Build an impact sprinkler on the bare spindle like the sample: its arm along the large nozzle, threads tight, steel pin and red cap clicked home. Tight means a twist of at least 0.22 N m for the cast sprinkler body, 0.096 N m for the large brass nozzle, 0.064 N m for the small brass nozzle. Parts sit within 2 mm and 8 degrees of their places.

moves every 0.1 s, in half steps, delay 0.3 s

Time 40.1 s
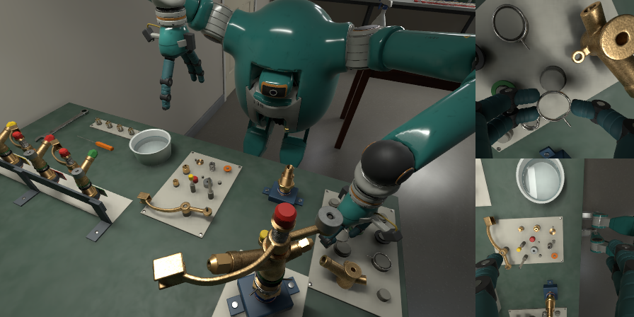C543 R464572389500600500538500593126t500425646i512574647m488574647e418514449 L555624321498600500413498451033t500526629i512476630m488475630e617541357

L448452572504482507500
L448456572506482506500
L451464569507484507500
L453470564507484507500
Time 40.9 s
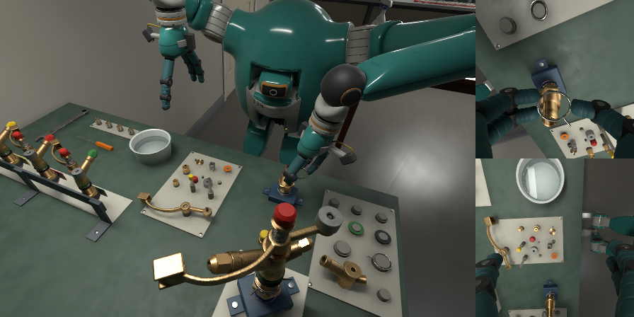C543 R464572389500600500538500593126t500425646i512574647m488574647e418514449 L534606351487599505429495430033t500526629i512476630m488475630e614531359

hold
hold
L501516499500498500500
L501530499500494500500
L503536500
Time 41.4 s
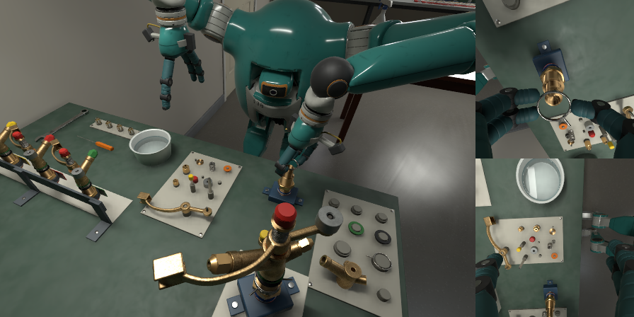C543 R464572389500600500538500593126t500425646i512574647m488574647e418514449 L530605355486599506431495427033t500526629i512476630m488475630e611530359

L501534499e496508496
L500526500e494502497
L499514501
L496506501497500497500
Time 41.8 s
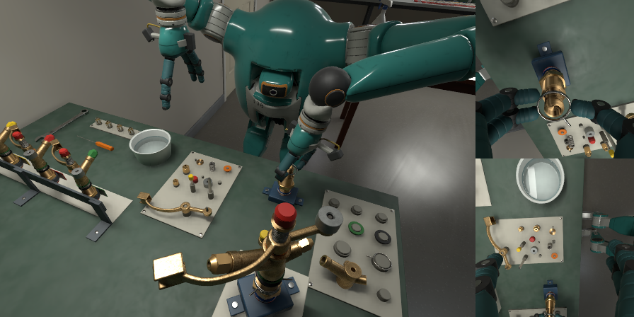C543 R464572389500600500538500593126t500425646i512574647m488574647e418514449 L530610355486599506433495426033t500526629i512476630m488475630e611532358

L496506501496500493500
L497504500496500490500
L500508500494500486500
L500512500493500484500
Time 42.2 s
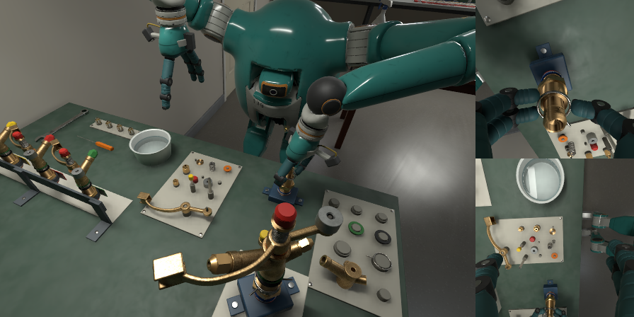C543 R464572389500600500538500592126t500425646i512574647m488574647e418514449 L530614355486599505433495426033t500526629i512476630m488475630e609532357

L500514500494500486500
L500516500497500492500
L501514499
L500512500
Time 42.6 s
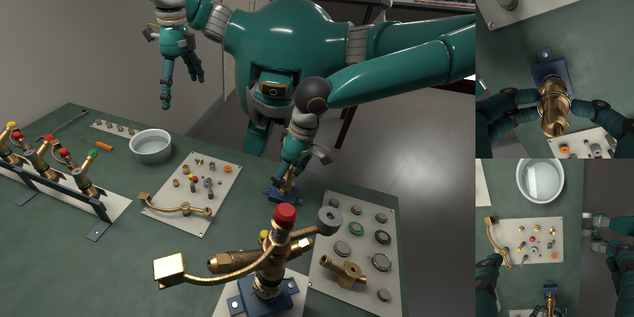C543 R464572389500600500538500593126t500425646i512574647m488574647e418514449 L530616355496600501433498426033t500526629i512476630m488475631e603531356

L500508500
hold
hold
hold
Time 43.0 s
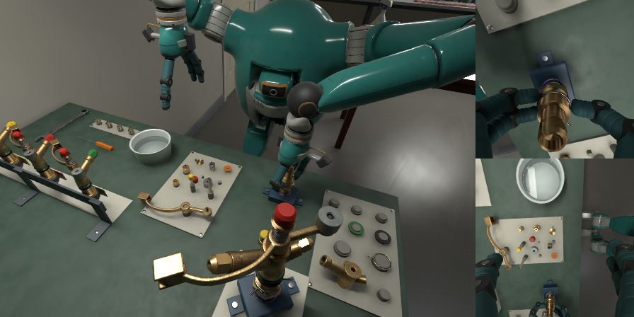C543 R464572389500600500538500593126t500425646i512574647m488574647e418514449 L530619355500600500433500426033t500526629i512476630m488475631e600532355

L500498500t500498499i500502499m500502499
Lt500499500i500501500m500501500
L500498500t500502500i500498500m500498500
Lt500503500i500497500m500497500
L500498500t500504500i500496500m500496500
L500496500t500504500i500496500m500496500
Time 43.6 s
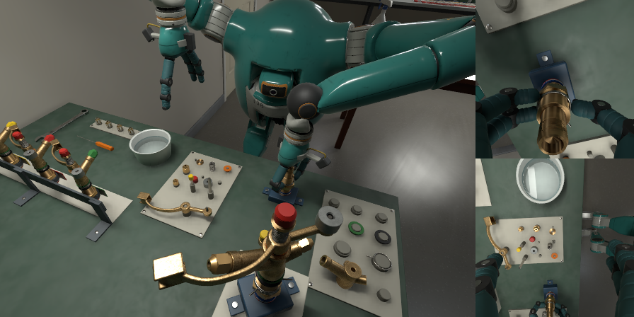C543 R464572389500600500538500593126t500425646i512574647m488574647e418514449 L530619355500600500433500426035t500527629i512475630m488475631e600532355

L500490500
L504486499500502500500t500501500i500498500
L518490484500522500500
L538500467500546500500i500499500
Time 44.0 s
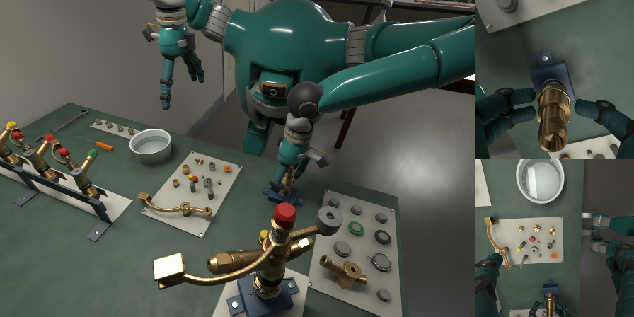C543 R464572389500600500538500593126t500425646i512574647m488574647e418514449 L530618355500600500433500426043t500531629i512471630m488471631e600532355

L555510450500570500500
L562514441499588499500e554518508
L566516433499594499500e547516510
L568518432500594500500e548518511
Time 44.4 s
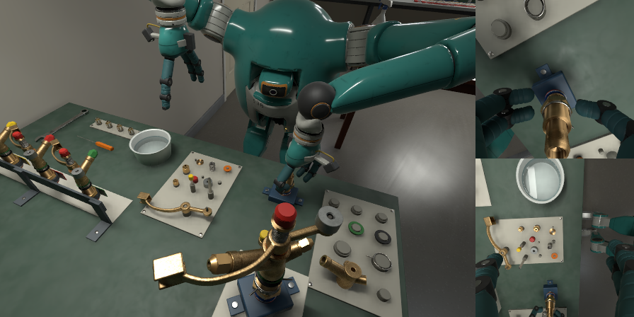C543 R464572389500600500538500593126t500425646i512574647m488574647e418514449 L538618349499600500413500451045t500532629i512470631m488470631e608534356

L569518431500594500500
L571520429499596499500
L571520429499596499500
L569520431499594499500
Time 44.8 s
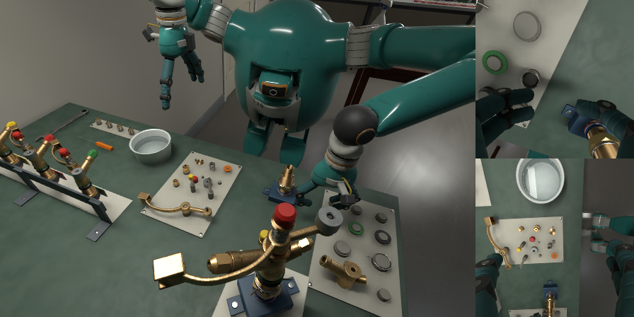C543 R464572389500600500538500593126t500425646i512574647m488574647e418514449 L550621336499600501400499509045t500531629i512470631m488470631e616537358

L568518435500594500500e520516506
L565518435500598500500e514512503
L558516442499590499500
L547512453499574499500
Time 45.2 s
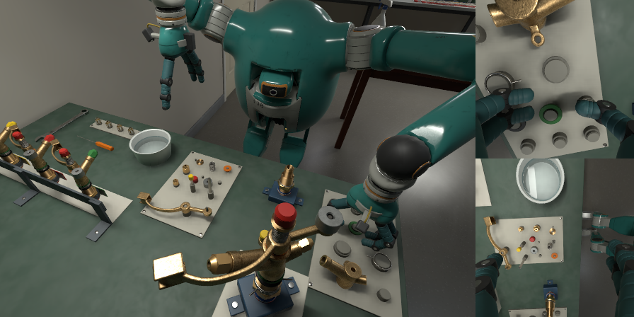C543 R464572389500600500538500593126t500425646i512574647m488574647e418514449 L566625321500600500430500571045t500531629i512470631m488470631e624542360

L530506470500548500500
hold
hold
hold
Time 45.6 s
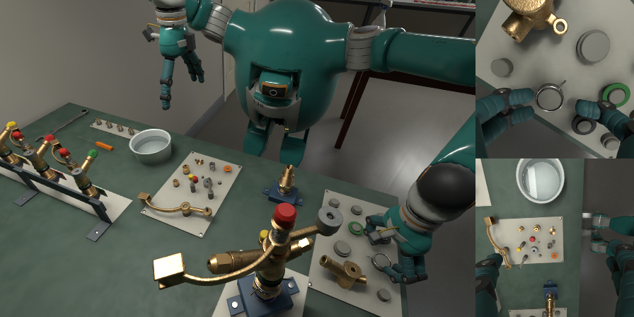C543 R464572389500600500538500593126t500425646i512574647m488574647e418514449 L577628309500600500482500598045t500531629i512470631m488470631e626545360

L500514500499496499500
L500526500499492499500
L499526501500492500500
L499514499
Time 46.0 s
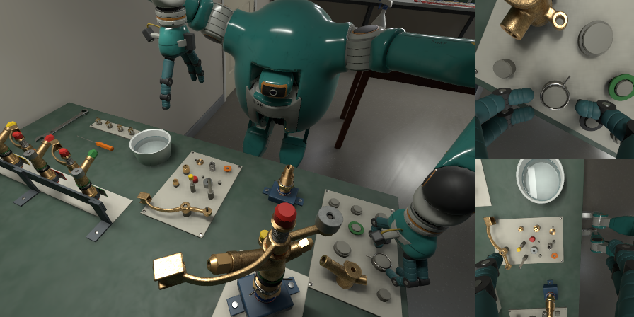C543 R464572389500600500538500593126t500425646i512574647m488574647e418514449 L578628308500600500486500599045t500531629i512470631m488470631e626546360

L500506500
hold
hold
hold
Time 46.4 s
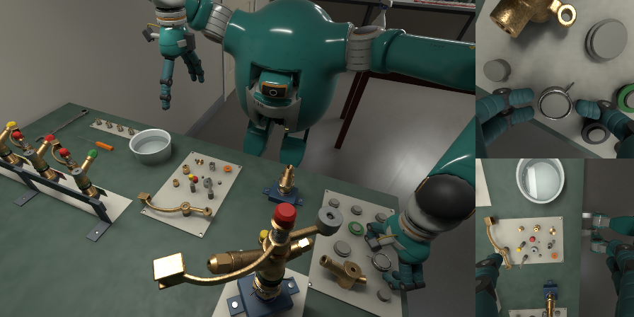C543 R464572389500600500538500593126t500425646i512574647m488574647e418514449 L578633308500600500482500598045t500531629i512470631m488470631e625547360

Lt500490500i500508500m500509500
Lt500498500i500501500m500501500
Lt500497499i500502499m500502499
Lt500502500i500505500m500501500
Li500505500m500501500
Lm500500501
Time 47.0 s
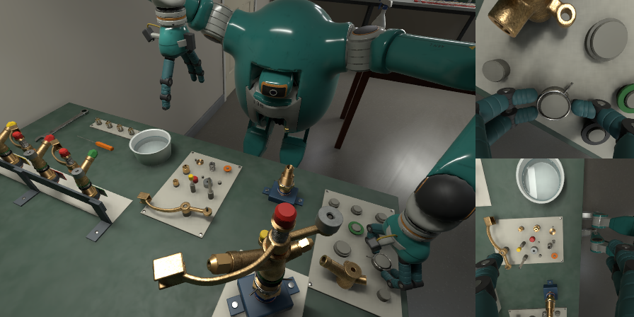C543 R464572389500600500538500593126t500425646i512574647m488574647e418514449 L578633309500600500482500598037t500527629i512473631m488473631e625547360

Lt500499500i500499500m500501500
Lt500496499i500500499m500502499
Lt500497499
Lt500497499i500502499m500502499
hold
Lt500497499i500503499
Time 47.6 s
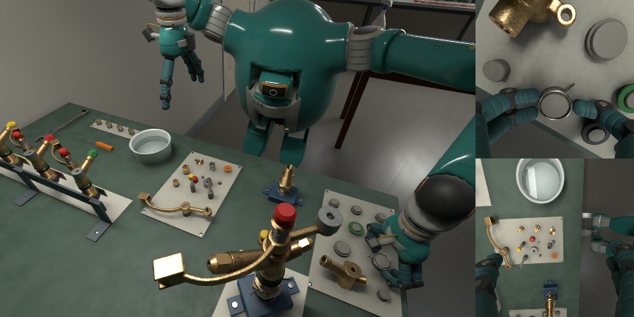C543 R464572389500600500538500593126t500425646i512574647m488574647e418514449 L578633308500600500482500598036t500528629i512475631m488474631e625547360

Lm500503499
hold
L500498500t500497499i500503499
L500494500
L500488500
L500480500
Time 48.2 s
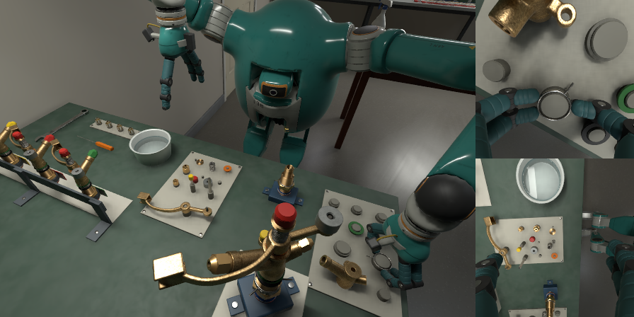C543 R464572389500600500538500593126t500425646i512574647m488574647e418514449 L578633309500600500482500598034t500527629i512475630m488475630e625547360

L492472508500488500500
L477468523500466503500
L465466538501440504500
L455468548504416504500e500474506
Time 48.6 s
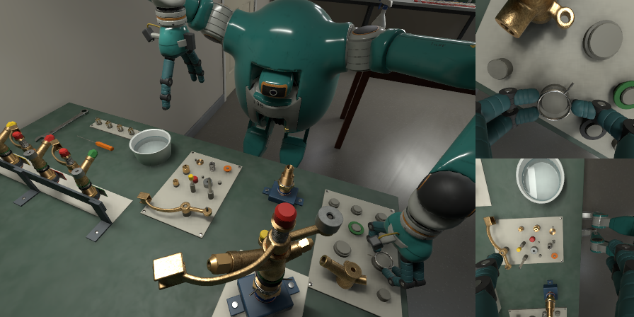C543 R464572389500600500538500593126t500425646i512574647m488574647e418514449 L578631309500600500482500598034t500526629i512475630m488475630e626547360

Re503492503 L449466554504404504500t500496499i500504499m500503500e496472504
L443466559506398503500e492474503
L442472567508398503500t500495499i500505499e490478501
L436462564507398504500m500504499
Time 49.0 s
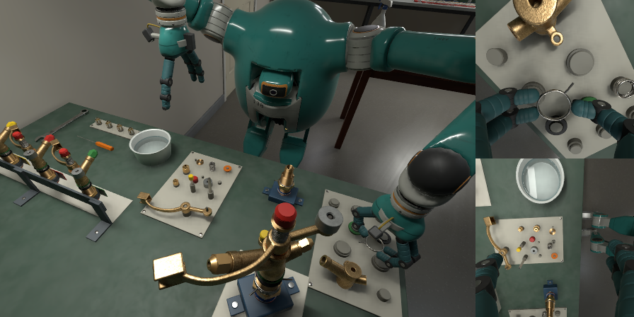C543 R464572390500600500538500592126t500425646i512574647m488574647e418514449 L571623316498600501444498583034t500526629i512475630m488475630e627542361

L436466567510398504500t500495498
L436468567511398503500
L436468564511396503500e470474496
L438470562513398501500e467472496
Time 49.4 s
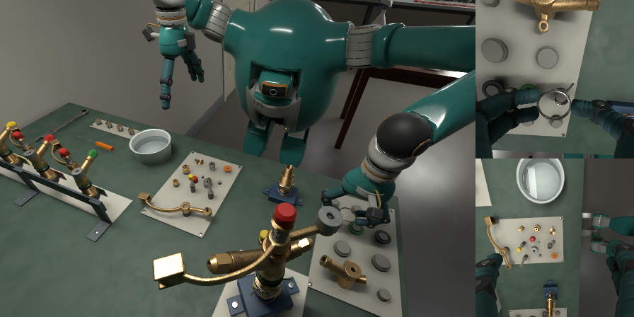C543 R464572389500600500538500593126t500425646i512574647m488574647e418513449 L558616329494600502403494522033t500526629i512476630m488475631e625537362

L439474561513398501500e467474496
L442476552513398501500e465474496
L446484545516406501500e462476496
L452490537513420501500
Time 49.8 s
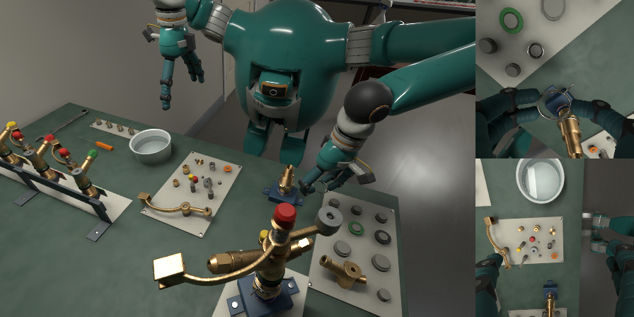C543 R464572389500600500538500593126t500425646i512574647m488574647e418514449 L544609344490599504415494448033t500526629i512476630m488476631e619531361

L466496523510446501500
L484496510506476500500
hold
hold
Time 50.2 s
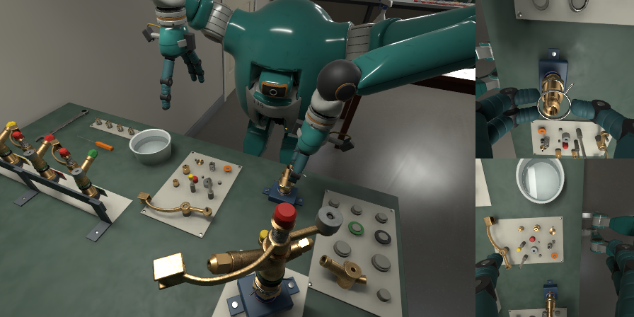C543 R464572389500600500538500593126t500425646i512574647m488574647e418514449 L531605355486599505472501404033t500526629i512476630m488476631e610526360

hold
L500514497503492503500
L501530499504488504500
L501538499501492501500
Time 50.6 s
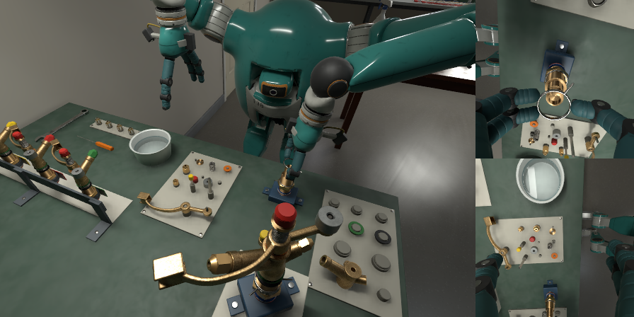C543 R464572389500600500538500593126t500425646i512574647m488574647e418514449 L530605355486599507478503403033t500526629i512476630m488476631e610526360

L500534500500496500500
L500524500
L500514500
L499508501499500496500
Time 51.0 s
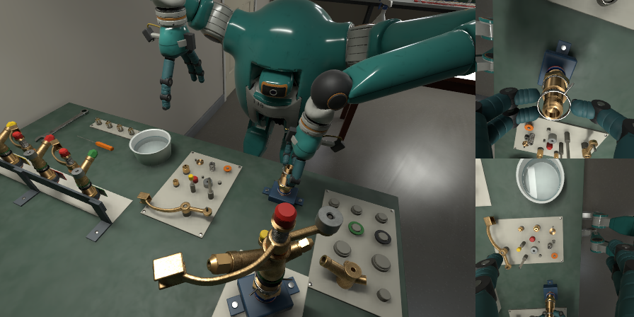C543 R464572389500600500538500593126t500425646i512574647m488574647e418514449 L530611355484598507483505401033t500526629i512476630m488476631e610528359

L496506501496500493500
L496504501494500489500
L499506501494500486500
L500512500494500486500
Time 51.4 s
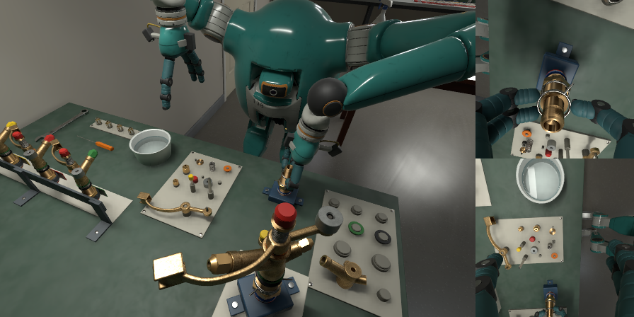C543 R464572389500600500538500593126t500425646i512574647m488574647e418514449 L530614355486599507484504401033t500526629i512476630m488476631e609530358

L501516499494500486500
L501516499e476494499
L500514500e487500499
L500510500
